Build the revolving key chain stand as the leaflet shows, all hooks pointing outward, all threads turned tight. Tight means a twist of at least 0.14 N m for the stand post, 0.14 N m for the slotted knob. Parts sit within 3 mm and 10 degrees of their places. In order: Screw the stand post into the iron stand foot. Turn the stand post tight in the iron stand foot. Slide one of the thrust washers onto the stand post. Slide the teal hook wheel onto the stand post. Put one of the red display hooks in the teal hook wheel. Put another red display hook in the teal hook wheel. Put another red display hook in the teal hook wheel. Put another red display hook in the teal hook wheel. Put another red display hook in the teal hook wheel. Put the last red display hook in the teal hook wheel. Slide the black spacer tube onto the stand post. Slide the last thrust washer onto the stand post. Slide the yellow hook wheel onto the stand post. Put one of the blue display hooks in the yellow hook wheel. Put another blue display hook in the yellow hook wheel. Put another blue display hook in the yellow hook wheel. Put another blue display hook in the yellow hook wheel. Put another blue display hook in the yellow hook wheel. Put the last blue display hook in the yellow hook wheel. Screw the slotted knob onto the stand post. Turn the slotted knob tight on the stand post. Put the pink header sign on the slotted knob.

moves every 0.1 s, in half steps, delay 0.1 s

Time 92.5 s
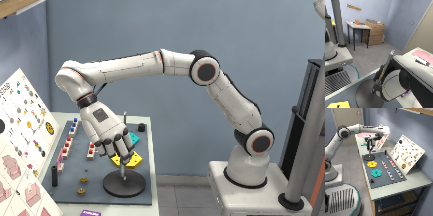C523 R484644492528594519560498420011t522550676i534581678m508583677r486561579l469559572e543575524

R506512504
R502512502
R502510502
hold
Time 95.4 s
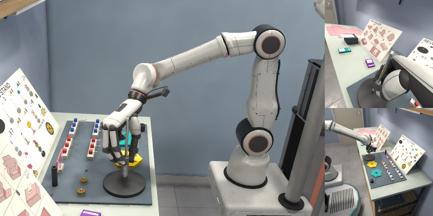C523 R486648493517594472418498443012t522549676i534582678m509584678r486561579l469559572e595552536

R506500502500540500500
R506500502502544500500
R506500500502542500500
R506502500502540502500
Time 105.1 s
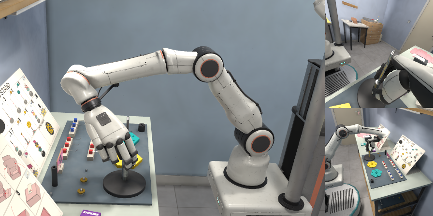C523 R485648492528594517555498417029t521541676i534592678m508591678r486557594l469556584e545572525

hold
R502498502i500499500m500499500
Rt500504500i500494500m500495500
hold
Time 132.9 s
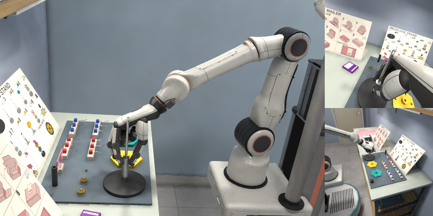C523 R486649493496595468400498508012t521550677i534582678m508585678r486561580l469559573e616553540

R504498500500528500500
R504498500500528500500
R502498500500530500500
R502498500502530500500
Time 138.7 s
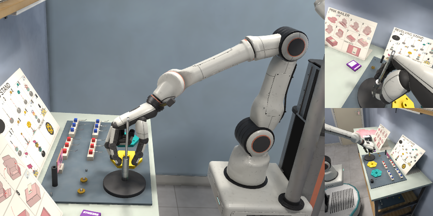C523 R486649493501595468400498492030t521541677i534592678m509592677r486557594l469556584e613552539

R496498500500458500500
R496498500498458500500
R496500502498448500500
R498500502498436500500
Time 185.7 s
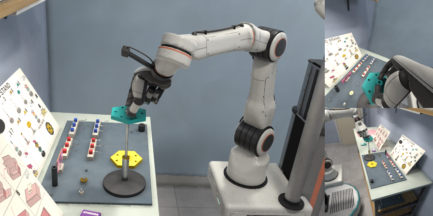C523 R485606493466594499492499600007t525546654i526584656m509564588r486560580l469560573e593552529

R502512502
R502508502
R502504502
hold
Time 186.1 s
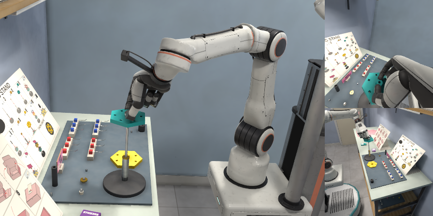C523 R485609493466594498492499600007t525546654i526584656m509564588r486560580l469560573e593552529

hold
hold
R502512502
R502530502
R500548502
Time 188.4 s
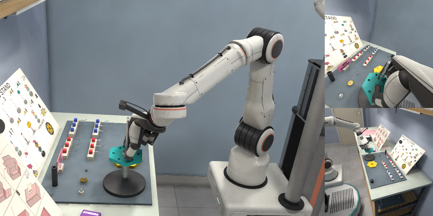C523 R485643493466594498492499600008t525545655i526585657m509564588r486560580l469560573e589553526

Ri500502499
Rt500498499i500502499
Rt499492500i499509499m500498506r500500504l501497503
Rt499493500i498509500m500497510r500498505l500498504
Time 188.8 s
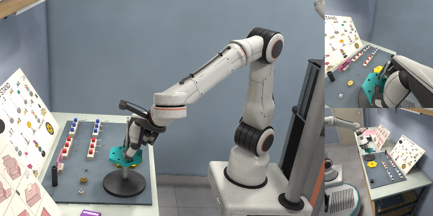C523 R485643493466594498492499600011t525543654i526587656m509564588r486560580l469560573e589553526

Rt499496500m500498512r500498510l501497508
Rm500500509l501499504
Rt500501500m500500507l501500502
Rr500500503l500500502
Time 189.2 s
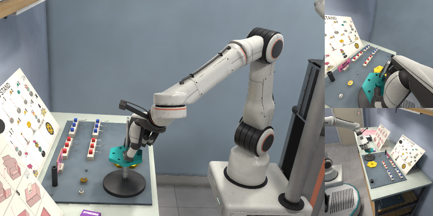C523 R485643493466594498492499600020t524537654i524596656m509562601r486558589l469556580e589553526

R502494502r500500503
R502484502r500500503
R512474503r500499502l501500502
R530470504l501500502
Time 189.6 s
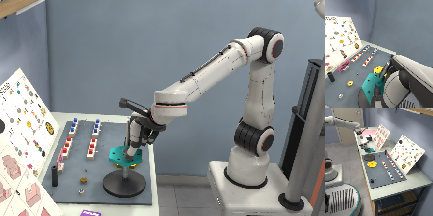C523 R485641493466594498492499600019t524538654i524596656m509561605r486558592l469556582e590553526

R540474504
R538478504l501499502
R526480504
R512478503
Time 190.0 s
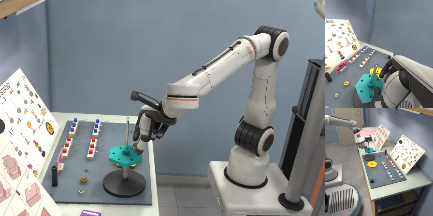C523 R493635493465594498492499600019t524538654i524596656m509561605r486557594l470556584e595552531

R502482502
R500490502
hold
hold
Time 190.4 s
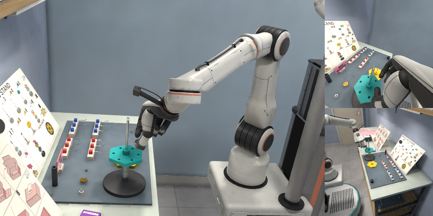C523 R494632494466594498492499600019t524538654i524596656m509561605r486557594l470555585e596552532

hold
Rt500496506i499506508
Rt500483518i497522519
Rt499464522i497540520
Rt498455514i499539511
Rt499466504i501529501
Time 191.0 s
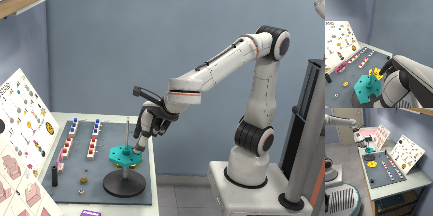C523 R494632494466594498492499600062t523512676i520629678m509561605r486557594l470555585e596552532

Rt499483499
Rt499493498
hold
hold
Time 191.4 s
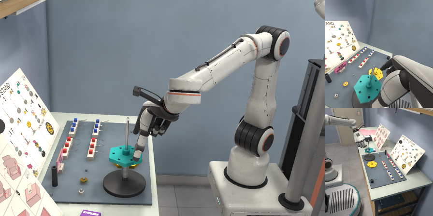C523 R494632494466594498492499600099t522485675i522648676m509561605r486557594l470555585e596552532

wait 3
R502498504t500504502i500497501
R505498514500500498500t500510502i500487502
R510500529t500515502i500482502
R513500547500500494500i500486501
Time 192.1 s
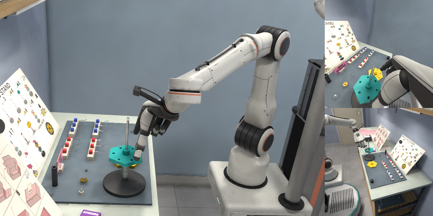C523 R494632495466594498492499600093t521488676i522644677m509561605r486557594l470555585e597552533

R514498563502500492500i499489500
R506498572503500490500i500489500
R493500574503502490500t500495499i500489500
R474502569503502488500t500486498i500490500
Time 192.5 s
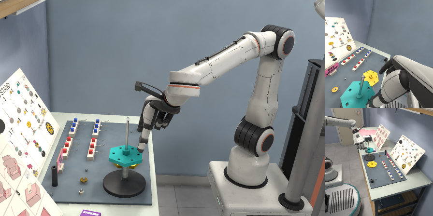C523 R497632505470595499492498600071t521501680i521627678m509561605r486557594l470555585e602552538

R458502560503500488500i500489500
R445502549503500490500i500489500
R437502540502502492500i500488500
R430502530502502492500i500487500
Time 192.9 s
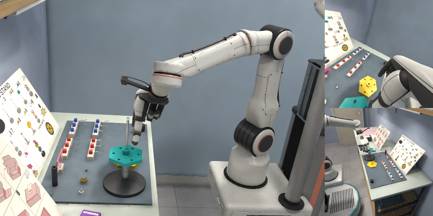C523 R489633520480598500491499600076t521489676i521611678m509561605r486557594l470555585e599552536

R428502524502500492500i500487500
R429504520502500494500i500487500
R429510518502500494500t500503501i500497499
R429518518502500494500t500511502i501494498m499500498r500501498l500500498
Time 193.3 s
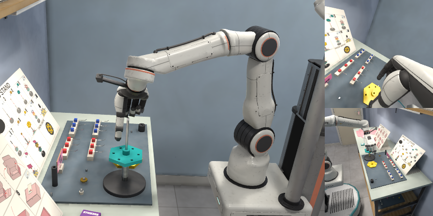C523 R474634525487599501492498600069t521488676i522595679m509561605r486557594l470555585e585553530

R431526518502500494500t500505500i500495500m499501501r500501500l501500500
R439536516502500494500t500507499i500497500l500500501
R447546513502500494500t500506499i500498501r500500501l500500501
R461556510502500494500t500509499i500498500
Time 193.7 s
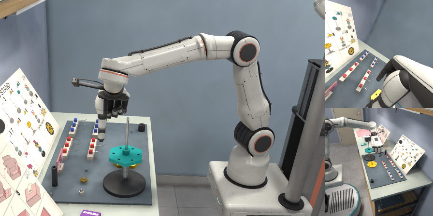C523 R462638529493600502492497600058t522496678i522590678m509562604r486557593l470555584e569558526

R474560506502500494500t500511500
R486552503500500494500t500512500
R496536502t500514500
R500516500t500514500
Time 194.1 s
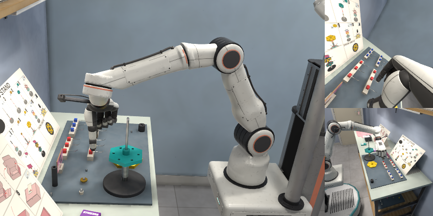C523 R454651531499600504492496600047t522507677i522588678m509562606r486557594l470555585e558564524

Rt500514500
Rt499515500
R502498502t499514500
Rt500513500
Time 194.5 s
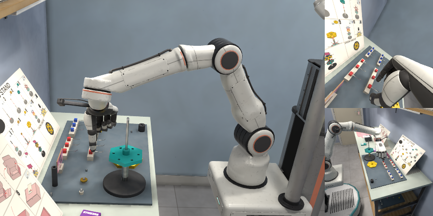C523 R453654531500600503492497600027t522527677i522588678m509562606r486557594l470555585e558564524

Rt500513500
Rt501503499i501496499m500500499
R504498500t501508497i502490497m500500496r500500497l501501497
Rt500503500i500501500m500499500r500499500l501500500
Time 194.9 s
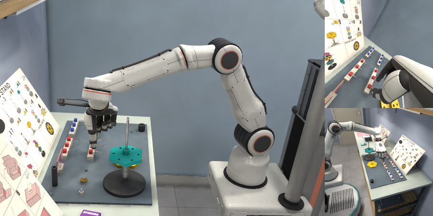C523 R453654531500600503492497600013t521541677i522588678m509562606r486557594l470555585e558564524

Rt500505500i499499500m500499500r500500499l501500500
Rt500509499i500495499m500500497r500501497l500500498
Rt500499501i499503501m500500501r500500501l500500501
R498502502t500498501r500500502
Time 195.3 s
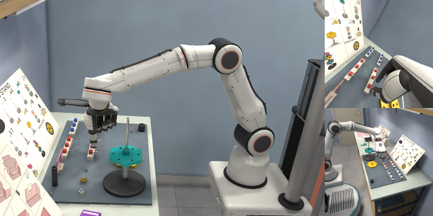C523 R454654531500600503492497600004t522547676i523582677m509562604r486557592l470556583e558564524

R490508499m500500503
R486518499
R486526499
R492528502
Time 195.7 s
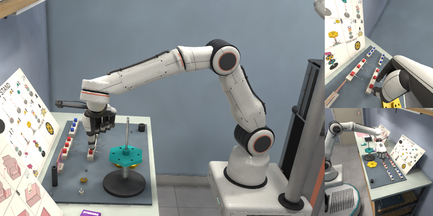C523 R452657530500600503492497600008t522545677i522587678m509562605r486557594l470556585e555565523

R498526502
R502520502
R502516500
R502512500
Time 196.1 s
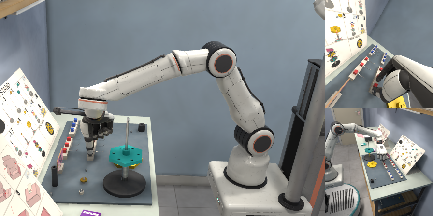C523 R451663530500600503492497600008t522545677i522587678m509562605r486557594l470556585e553567522

hold
hold
R502500500t499506500i500496500
R502496500
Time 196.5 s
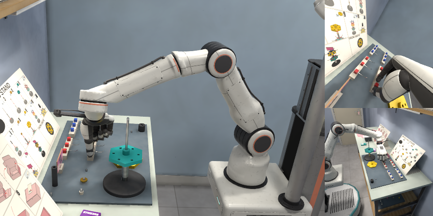C523 R450664530499600504492496600008t522545677i522586678m509562605r486557594l470556585e553567522

Rt499501500i500495500
Rt500500499i501495500
Ri501495500
Ri501495500
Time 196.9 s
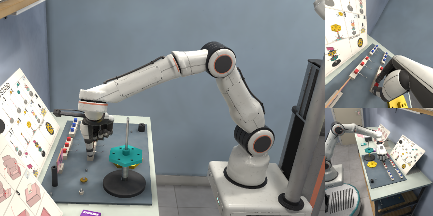C523 R450663530500600503492497600003t521546677i523581678m509562605r486557594l470556585e553567522

hold
Rt500504499i500497498r500500499l500500499
R502498502t501508498i501493497m500500496r500500496l500500497
R502494502t501511497i501491496l501500496
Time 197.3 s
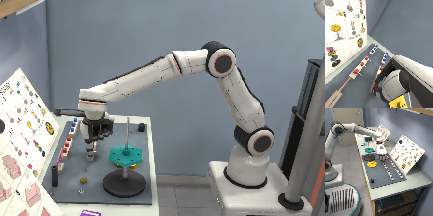C523 R450663530500600503492497600002t521547676i523578678m509562605r486557593l470556584e553567522

R500490504m500500495r500500496l501501496
R500484502m500500495r500500496l501501496
R504480502r500500496l501501496
R512470499m500500496r500501496
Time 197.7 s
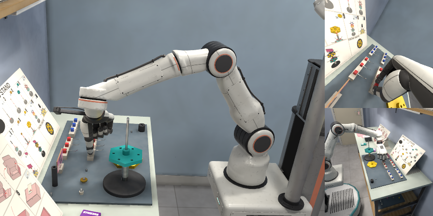C523 R450661530500600503492497600000t521548676i523578678m509562599r486557588l470557579e553567523

R524464495m500500496r500501496l500501497
R551456489
R575452485m500500496r499501496l500501497
R589450481502502498500m500500496l500501497
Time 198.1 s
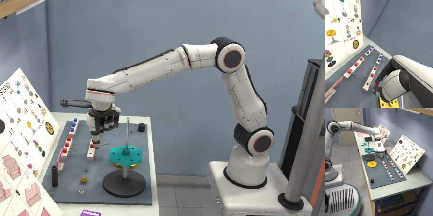C523 R458653529499600503492497600001t521548676i523578678m509562595r486558583l470558576e560563524

R593452480500504498500
R596456478m500501497r500502498l500501498
R598456478500502498500
R596458474
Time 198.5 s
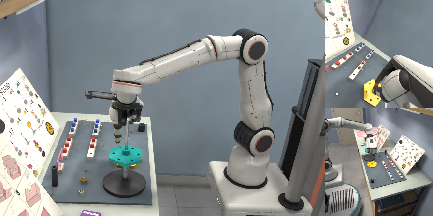C523 R478643524498600503494497600001t521548676i523578678m509563591r486559580l469559573e577555527

R592456468500502496500m500501499r499502499
R583458455500504496500
R570460444
R541466428
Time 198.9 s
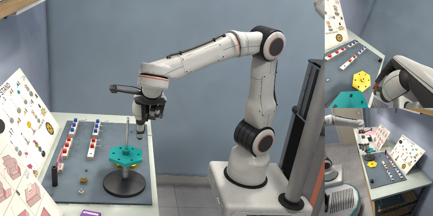C523 R497634516498600504495496600001t521548676i523578678m509565590r485561579l469559572e592552531

R507476420498502496500
R485492417
R475502422498502498500
R481514447
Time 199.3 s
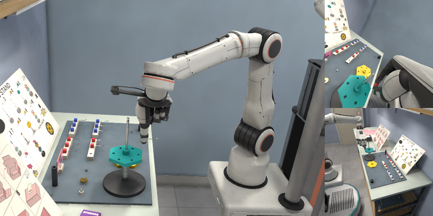C523 R499630501499600504496496600002t521548676i523578678m509565590r485561579l469559572e588553527

R490520475
R497514492498500500500
hold
hold
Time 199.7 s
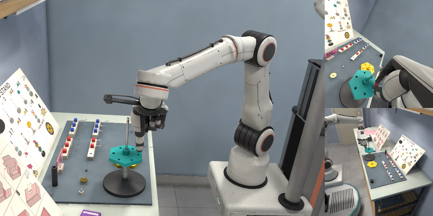C523 R496633493500600504497496600002t521548676i523578678m509565590r485561579l469559572e582555521

hold
R498504502500504500500
R498510502500506500500
R498516502500506500500
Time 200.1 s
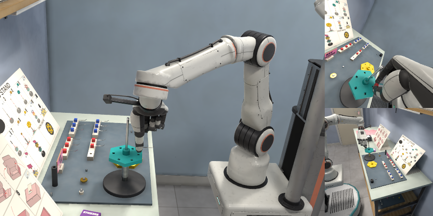C523 R496634493500600504499496600002t521548676i523578678m509565590r485561579l469559572e582555521

R500514504
R502512504
R502510504498498500500
R502506506500488500500
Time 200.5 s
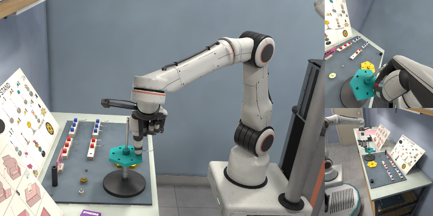C523 R495637493500600504501496600002t521548676i523578678m509565590r485561579l469559572e581555520

R499500512500476500500
R499498516500462500500
R497498520500450500500
R495498520500444502500
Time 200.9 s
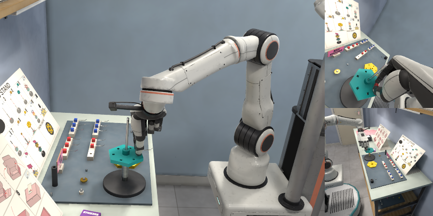C523 R495638495500600504484496599001t521548676i523578678m509565590r485561579l469559572e585554524

R491496519498444502500
R491496517498446502500
R489498517500444502500
R487498515500444502500
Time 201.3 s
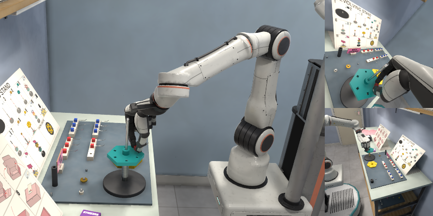C523 R493638499499600503441497580001t521548676i523578678m509565590r485561579l469559572e597552533

R485496513500448502500
R487496511500458502500
R492498507498470502500
R496498504498482502500
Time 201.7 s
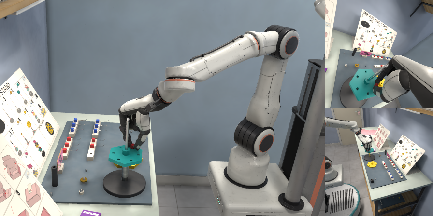C523 R490638501498600503416497555001t521548676i523578678m509565590r485561579l469559572e606552540

hold
R500498502500500502500
hold
hold
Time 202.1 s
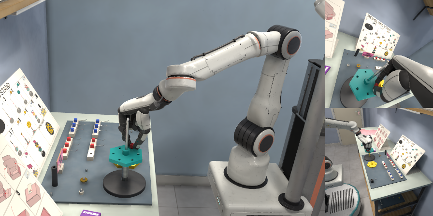C523 R489637502497600502414497550001t521548676i523578678m509565590r485561579l469559572e608552541

Rt501507498i501494498
Rt500502499i500498499
Rt500499500i500501500
Rt500498500i500501500
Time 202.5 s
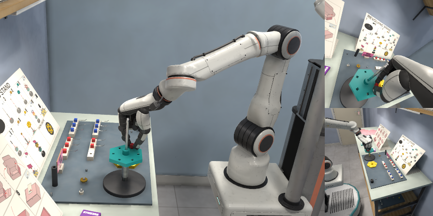C523 R489637502497600502414496550002t521548676i523579678m509565590r485561579l469559572e608552541

Rt500498500i500502500
Rt500498500i499502500
Rt500497500i499503500
Rt500498500i499505500m500500503r500499502l500499502
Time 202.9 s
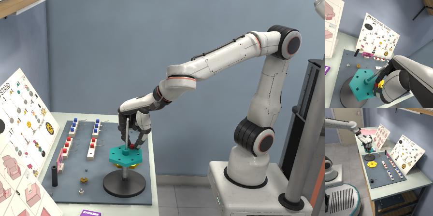C523 R489637502497600502414496550006t521545676i523580678m509565590r485561579l469559572e608552541

Rt501500500i499506500m500498506r500498506l501498505
Rm500498511r501495507l502496506
R502498500t501501501i500503501m500499506r500498508l501498507
R502490500r500500505
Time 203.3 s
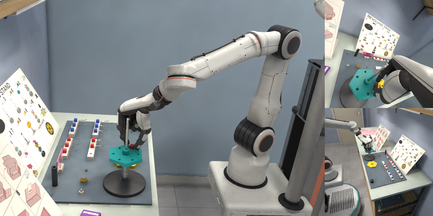C523 R489637502497600502414496550008t521544676i522586678m509563596r486559585l469557577e608552541

R500478502i500501500m500500503r500500506l500500505
R498470508r500500503l501500502
R493470520r500500503l501500503
R481478547m499500503r500500502
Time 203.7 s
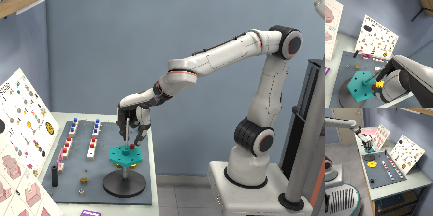C523 R489633503497600502414496551009t521545677i522588678m509562602r486557592l470556583e609552542

R469490572
R460504590500502500500m500500503
R452512595500508500500
R440518590500518502500
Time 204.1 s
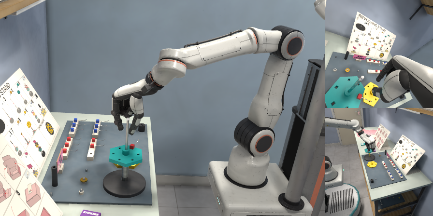C523 R482632518498600502414497551009t522545677i522588678m509562604r486557594l470556584e611552540

R427518582502528502500
R416520567504540502500
R408524556504552502500
R415538543502560502500
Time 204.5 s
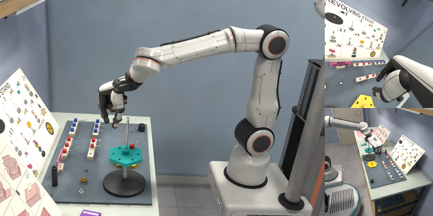C523 R465636534498600502429498570009t522545677i522588678m509562605r486557594l470556584e596552535

R428554534502564502500
R446572523504566500500
R465582512504564500500
R482578505504554502500
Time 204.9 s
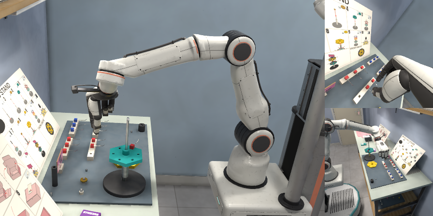C523 R451648541500600503469497595009t522545677i522588678m509562605r486557594l470556584e569558530

R494562504502538502500
R500540502500518500500
R500530502
R502524500500500500500
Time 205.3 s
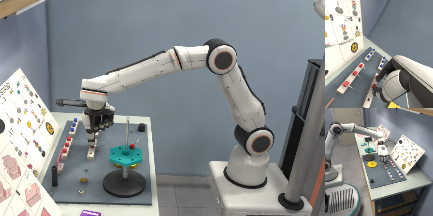C523 R450660542500600503492497600009t522545677i522588678m509562605r486557594l470556584e555565527

R504520500
R502510500
hold
hold
R502500502t500505500i500496500
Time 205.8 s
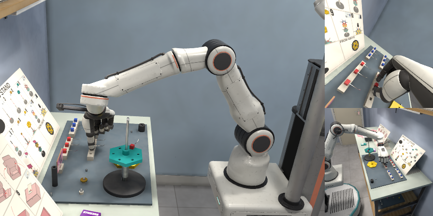C523 R450663541500600503492497600009t521545677i522588678m509562605r486557594l470556584e553566526

R502498502
Rt500505500i500496500
Rt500506500i500495500
R502498500t500505500
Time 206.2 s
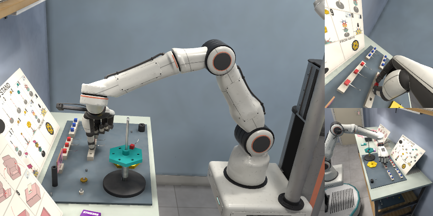C523 R450663542500600503492497600002t521549677i522584678m509562605r486557594l470556584e553566526

Rt500505500i501495500
Rt500503499i500497499
Rt501507497i501494497m500500497r500500497l500500498
Rt501511496i502490496m500499495r500500496l501500496
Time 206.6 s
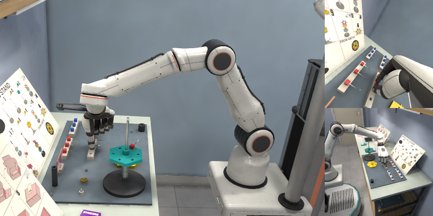C523 R450663541500600503492497600000t521551677i522582679m509562605r486557594l470556584e553566526

R502494500r500500496
R502488500m500500495r500500496l501501496
R500482500m500500495r500500496l501501496
R500478500r500500496
